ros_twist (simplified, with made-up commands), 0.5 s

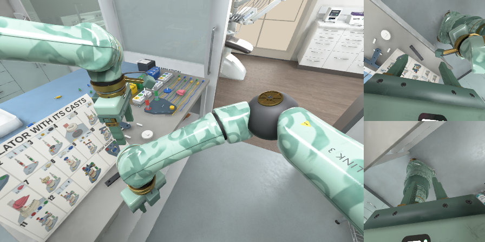R 305 97 100, -1 0 -100, 72 -69 -1, 40. L 425 155 300, 1 0 -100, -100 -1 -1, 80. Base. Head 0 42. Camera 117 -2 605, 74 0 -67, 0 -100 0

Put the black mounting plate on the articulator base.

right_twist: {linear: {x: 0.000, y: 0.000, z: 0.000}, angular: {x: 0.00, y: 0.00, z: 0.00}}
right_gripper: {position: 0.040}
left_twist: {linear: {x: 0.000, y: 0.000, z: 0.000}, angular: {x: 0.00, y: 0.00, z: 0.00}}
left_gripper: {position: 0.080}
cmd_vel: {linear: {x: -0.055, y: 0.089}, angular: {z: -0.113}}
head: {pan: 0.00, tilt: 0.00}
